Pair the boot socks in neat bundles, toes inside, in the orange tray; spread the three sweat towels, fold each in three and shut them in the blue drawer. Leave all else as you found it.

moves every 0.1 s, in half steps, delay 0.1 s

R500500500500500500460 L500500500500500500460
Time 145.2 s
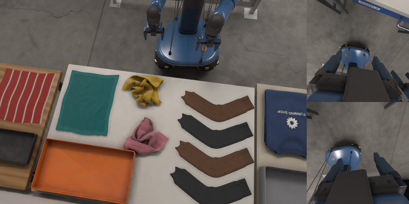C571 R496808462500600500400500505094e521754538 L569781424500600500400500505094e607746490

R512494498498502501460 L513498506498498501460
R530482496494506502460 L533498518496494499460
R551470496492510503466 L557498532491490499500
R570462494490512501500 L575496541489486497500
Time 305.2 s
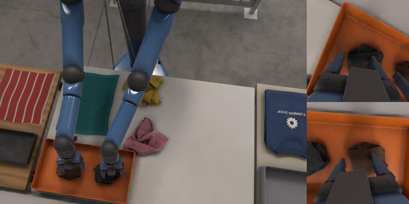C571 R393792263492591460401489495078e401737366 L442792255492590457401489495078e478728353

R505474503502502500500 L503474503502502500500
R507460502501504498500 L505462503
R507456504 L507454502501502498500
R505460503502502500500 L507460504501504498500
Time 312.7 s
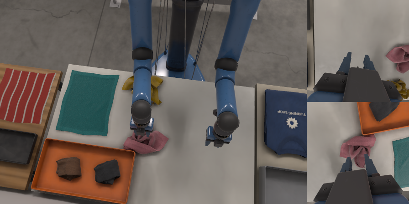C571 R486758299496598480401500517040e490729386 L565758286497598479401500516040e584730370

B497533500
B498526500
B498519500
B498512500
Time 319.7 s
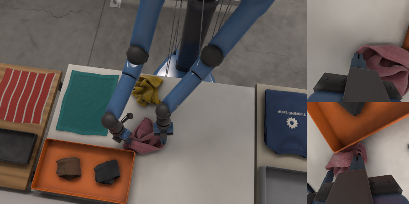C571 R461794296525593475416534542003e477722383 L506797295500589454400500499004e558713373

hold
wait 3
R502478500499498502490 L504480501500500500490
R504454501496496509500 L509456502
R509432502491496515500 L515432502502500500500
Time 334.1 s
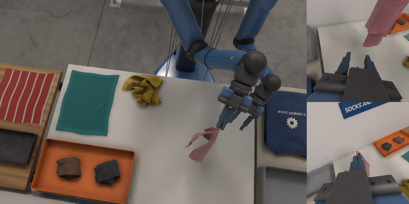C571 R552687292458553426413500549002e545713382 L590751306449561439423500563044e611748414

R551510528502518500500 L575510502508498492500
R551508530502518500500 L575510502510498491500
R554510534502518500500 L575510502510498491500
R555508536501518498500 L574510500510498491500
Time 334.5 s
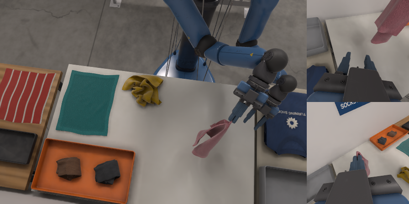C571 R564689298449554433420500560002e553708384 L607753306454568442422500563044e614748409

R552510534501518498500 L575510502511498493500
R535506522500512500500 L568510501509498494500
R513502509500504500500 L541506500505498495500
hold
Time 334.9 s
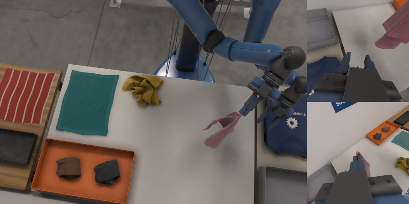C571 R572691303444554438426500567002e559705386 L621755306458573446421500562044e618747405

L498498500
hold
hold
hold
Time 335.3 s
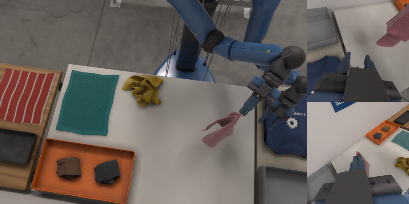C571 R572691303444555438426500567002e558705386 L621755306458573446421500561044e618747405

R478516487504498499500 L496502501502500500500
R454534475509494496500 L490504501
R443540469509492494500 L483504498501500498500
R440540468509492494500 L481504499503500497500
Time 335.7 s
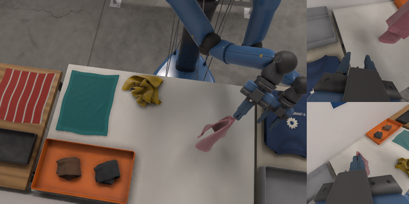C571 R564697299448559438423499564002e552709384 L619756306459574447421500561044e617747405

R443538469511492493500 L482504501503500497500
R447536470509492494500 L482504501
R449536472509492494500 L482504501501500498500
R447536472509492494500 L480504501503500497500
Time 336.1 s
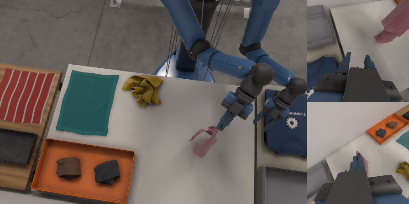C571 R552705292455566440419499559002e543714381 L615757306460576448421500561044e616747405

R447540470511492495500 L476504502504500499500
R447540470511490495500 L474506503503500497500
R447540472509490496500 L469504502503500497500
R447540472510488498500 L465504501505500497500
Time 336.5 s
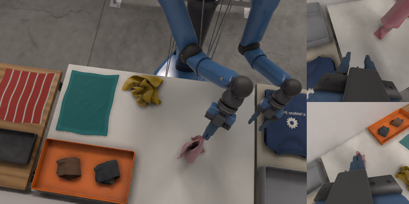C571 R538716284462573443415497552002e533717379 L608759306462579451421500561044e614747405

R449540472510488498500 L461504502505500497500
R449540472510488498500 L455504503503500497500
R449542472512488497500 L451504502503500497500
R447542472512488497500 L447504503505500497500
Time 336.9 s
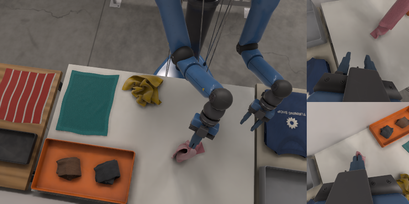C571 R528724278468578446411495545002e525718376 L599760307464581454421500561044e612747405

R447540472510488498500 L443504502505500497500
R449540472510488498500 L441504503505500497500
R449540472511488495500 L439504503505500497500
R450540474511488495500 L435506504505500497500
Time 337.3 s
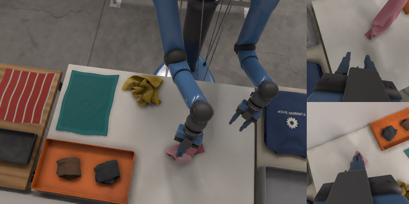C571 R515735271476584451407494535002e517716373 L584761307467584457421500561044e609747404

R450538474510488498500 L431508503505500497500
R450538476510490499500 L431508503505500495500
R455534478510490498500 L428508502507502494500
R460528481508492498500 L430506501507502496500
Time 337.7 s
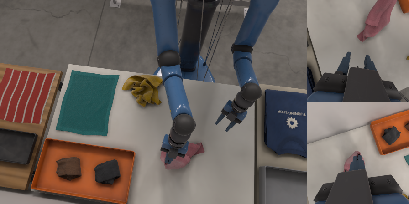C571 R506742266480587455404493528002e510713369 L570763308470587461421500561044e604746401

R469522485506494499500 L445506502
R481512490504496499500 L463504501501500498500
R493504498 L484502502
R500500500
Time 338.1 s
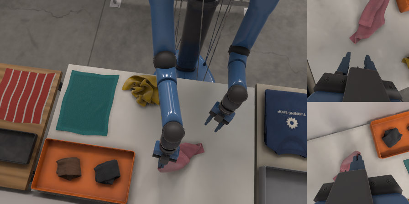C571 R501746264482589458404493526002e507710367 L561764308472588463421501561044e601745399

hold
R500498502
hold
hold
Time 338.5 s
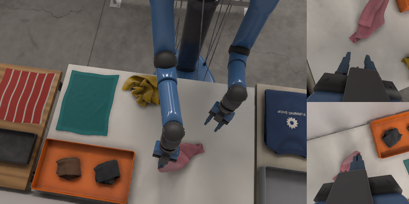C571 R501746264482589458404493526002e507710367 L562764308472588463421501561044e601745399

hold
hold
hold
R496504499498498500500 L490504494500500500496
R491512498 L480512487500502500500
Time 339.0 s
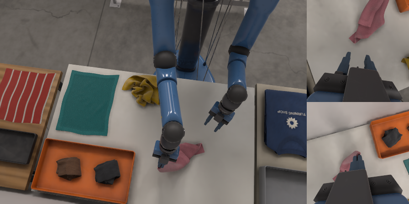C571 R501746264482589457404493525002e507710367 L561764308472588463421501561044e601745398

R487520497496500501500 L472518478502504500500
R483524498496500501500 L464522474502506500500
R481526499494498501500 L462524473500506500500
R481524499494498501500 L464524472500504500500
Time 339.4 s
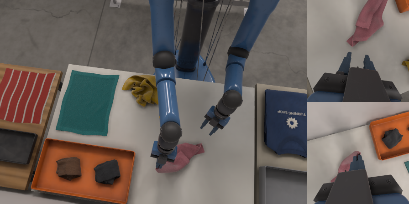C571 R497751263482587454403493525002e506713369 L554769302470589465424500565040e598743393

R483524498494500501500 L464522472500504500500
R485524498 L463522475500506500500
R483524498496500501500 L463524475500506500500
R483524498494500501500 L464524472500506502500
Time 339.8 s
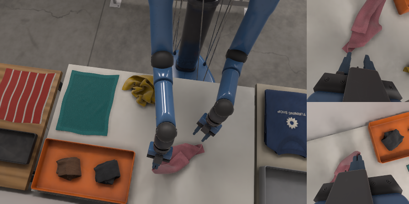C571 R493757263481585451404493526002e504715371 L545775295469589467426500567040e594739387

R483526498494498501500 L462524473500506502500
R481524499494498500500 L462522473500504500500
R483524498494500500500 L464522474500504500500
R485524498496500501500 L464522474500506500500
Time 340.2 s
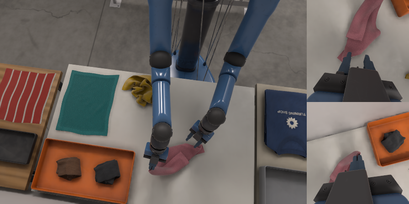C571 R489763262481583447404494526002e502718373 L537780289468589468429499570040e589735380

R487518499496500501500 L472518480
R490512501 L482510486500502500500
L492504494
hold
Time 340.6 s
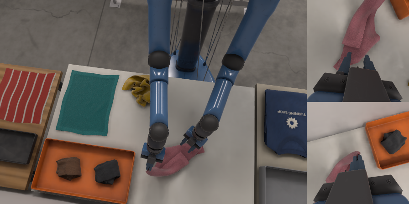C571 R487766262480582446404494526002e501718373 L532783285467589469431499572040e586731376

L500500502
hold
hold
L500500500500494502504
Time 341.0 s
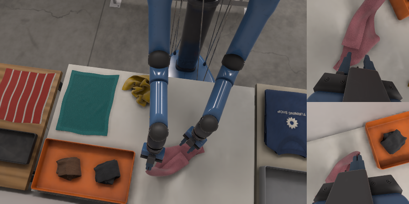C571 R487766262480582446404494526002e501718373 L532783286467589469430499572040e586731376

R500500500 L500498500503486505500
L500498500508478508500
L500496498509472510500
L500496498509472512500
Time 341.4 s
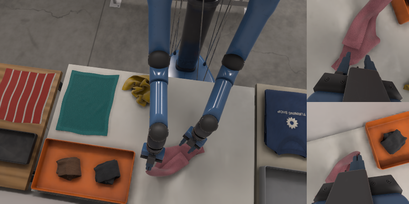C571 R487766262480582446404494526002e501718373 L532783285467589469422493562044e586732376

L500498500509472512500
L500498500509472512500
L500498500511472512500
L500498498511470510500
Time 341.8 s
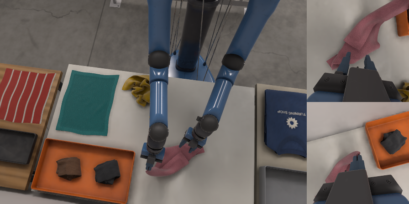C571 R487766262480582446404494526002e501718373 L532783285466588468412481543044e587732376

L498498499509470510500
L498498500509472512500
L500498500509472512500
L500496498509472510500
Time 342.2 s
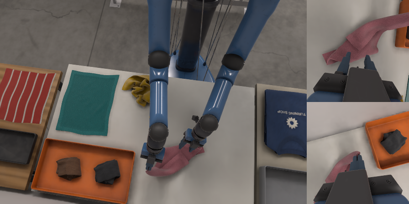C571 R487766262480582446404494526002e501718373 L532782285466588467406470517044e587732377

L500496498509472510500
L500498498509472512500
L500498500511472512500
L500498500511472512500
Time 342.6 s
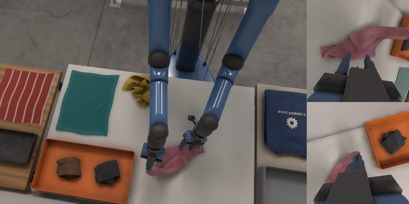C571 R487766262480582446404494526002e501718373 L532782285466587466408461494044e587732377

L500498498509472510500
L500498500509470510500
L498498500509472510500
L498498500506478509500
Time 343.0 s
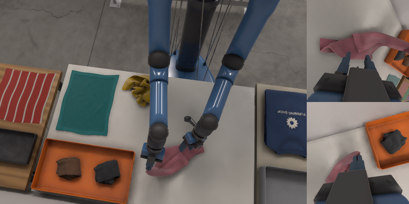C571 R487766262480582446404494526002e501718373 L532782284466587465414456473044e587732377

L500498500506486507500
L500498500503494503500
hold
hold
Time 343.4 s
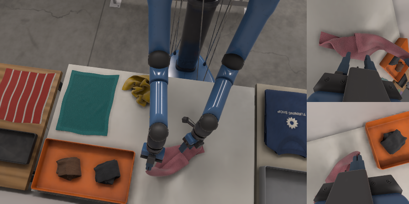C571 R487766262480582446404494526002e501718373 L531782284466587464419454464044e586732377

L502502500502498508492
L501506498504494515500
L501510496504492524500
L500512494506490531500
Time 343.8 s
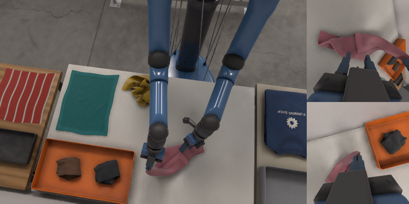C571 R487766262480582446404494526002e501718373 L531782284460585465424448461036e589733377

L500514492506490533500
L498512490506490533500
L499512488506490533500
L499512488506490531500
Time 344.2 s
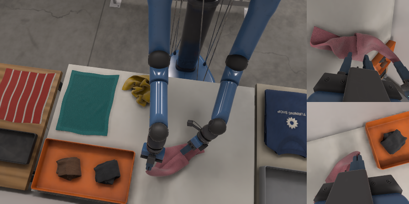C571 R487766262480582446404494526002e501718373 L531786281440572465446431452036e593734377

L492514485504492522500
L488514485501496512500
L487510489
L490508492
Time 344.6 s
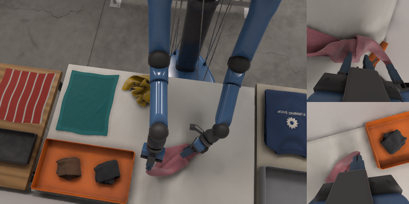C571 R487766262480582446404494526002e501718373 L529789278434566464456427448036e593731373

L488504493
L485500491
L485498489
L485500489
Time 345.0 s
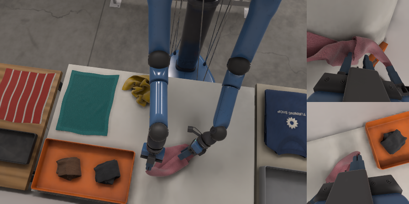C571 R487766262480582446404494526002e501718373 L527790276434566464456427448036e590728369

L490500492
hold
hold
hold
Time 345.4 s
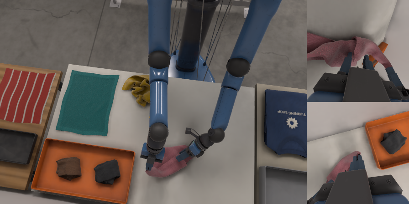C571 R487766262480582446404494526002e501718373 L525790275434566464455427449036e589726368

hold
L498500499500500500494
L495502497
L495504497
L495504497
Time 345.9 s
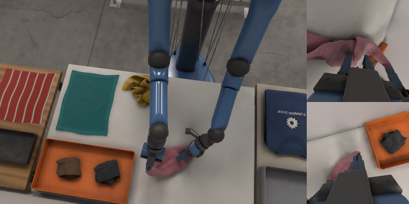C571 R487766262480582446404494526002e501718373 L524790274434566464455427448036e589725367

L495502497
L495502497500500500494
L495504497
L495502497500500500494
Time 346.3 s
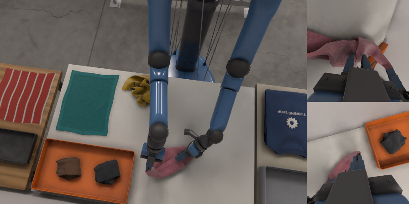C571 R487766262480582446404494526002e501718373 L523791274434566464455427448024e588723364

L496500499
L498500500500500500494
hold
L502498500500500500496
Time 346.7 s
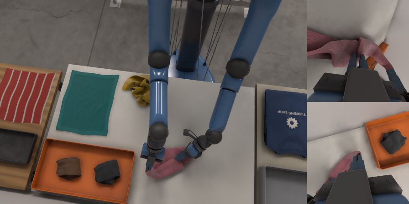C571 R487766262480582446404494526002e501718373 L522791273434566464455427448012e587722364

hold
L500500500500500500497
hold
hold
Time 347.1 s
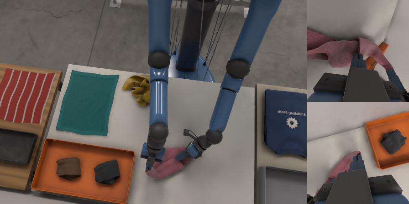C571 R487766262480582446404494526002e501718373 L522791273434566464455427448003e587722364

hold
R503494503 L511486501497504495500
R508486506500498498500 L521472501491510488500
R513480509 L532460502487516483490
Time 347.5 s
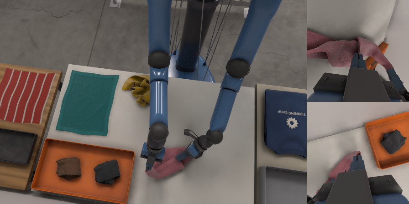C571 R488764262481582446403495526002e501719374 L526788273436568464448428454003e589725366

R517476510500498498500 L538450503485518481500
R521474509500496498500 L541446500484520479500
R523472509499496496500 L540446496484520477500
R525472508497496495500 L542448493485518481500
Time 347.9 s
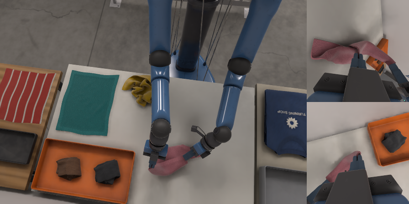C571 R492759264484582445403497524002e503721376 L534777273442573465433432470003e592729370

R527470508497494495500 L541448492486516485500
R533470508497492495500 L543448491486514487500
R537468507497492495500 L545448489486512487500
R539466507496494493500 L545448489486512487500
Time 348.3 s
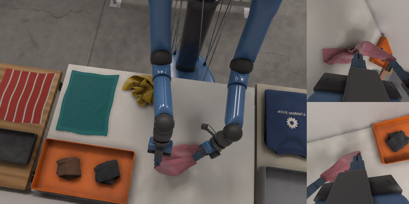C571 R500751266490581442402502519002e504723378 L545764271446576462423438486003e595729370

R540466504496494493500 L545446489486512487500
R542466504498492492500 L543448489486512487500
R544464503498492492500 L544448487486512487500
R544464503496494493500 L544448487486512487500
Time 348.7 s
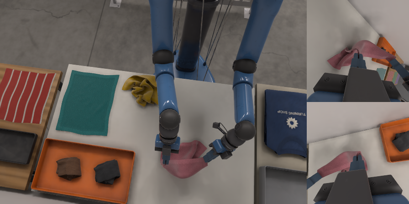C571 R510744267498580440401508514002e507723378 L555752268450577459416445500003e598729368

R545464505496494493500 L545448489486512487500
R544462503497492495500 L543448491486512487500
R542460504497492495500 L543446491486512487500
R542460504496492493500 L543446491487510489500
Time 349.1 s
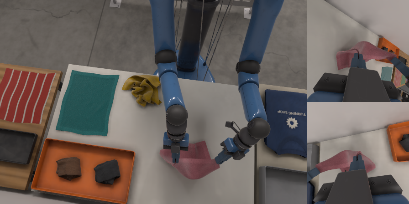C571 R518736268504578438401512509002e509722377 L563742266454577456412453511003e601727365

R542460504496492493500 L544446493487508491500
R542458504494492493500 L544446493486508493500
R542458504494492493500 L544446493486508493500
R542456504496492493500 L544448493488508493500
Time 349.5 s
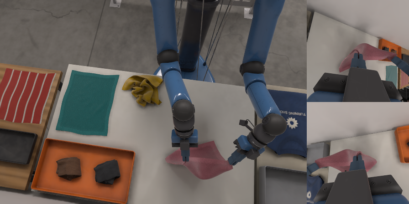C571 R529726269512575435402518502002e512721376 L574729264455574450411461523003e605725363

R542454502496492493500 L544446493488508493500
R542454502494492493500 L544446493488508493500
R544454501494492493500 L544446493488508493500
R544452501496492493500 L542444493488508493500
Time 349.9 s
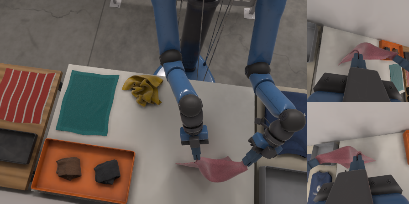C571 R539716269520572434403522496002e515718374 L584717262456572446410469531003e609722359

R540452502497494495500 L542448493488508493500
R532462502497494495500 L531458494490508494500
R523474502497496497500 L522472498493506498500
R511486501498498499500 L510484499496502499500
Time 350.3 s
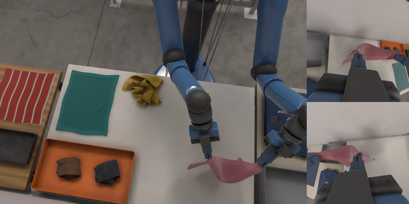C571 R545709269524570433403525492002e518715372 L590709261456570444411474537003e613718356

hold
hold
hold
hold
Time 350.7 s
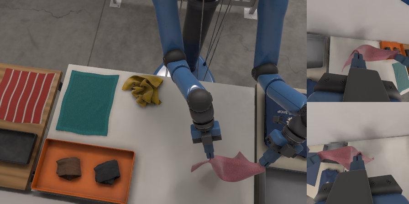C571 R545708269524570433404525492002e518715372 L590708261456570443411474537003e613718356

hold
hold
hold
hold
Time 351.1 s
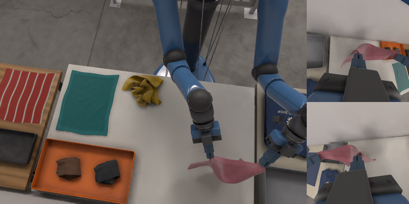C571 R545708269524570433404525492002e518715372 L591709261456570443411474537003e613718356

hold
hold
hold
hold
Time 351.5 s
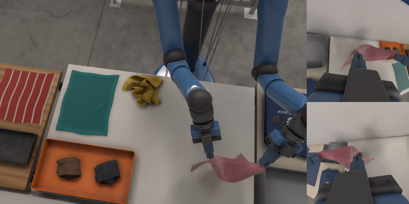C571 R545708269524570433404525492002e518715372 L590709261456570443411474537003e613718356

hold
hold
hold
hold
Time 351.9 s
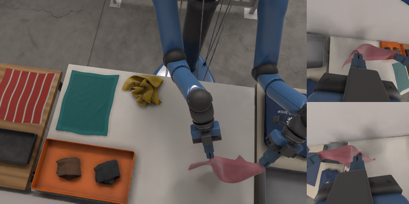C571 R545708269524570433404525492002e518715372 L590709261456570443411474537003e613718356

hold
hold
hold
hold
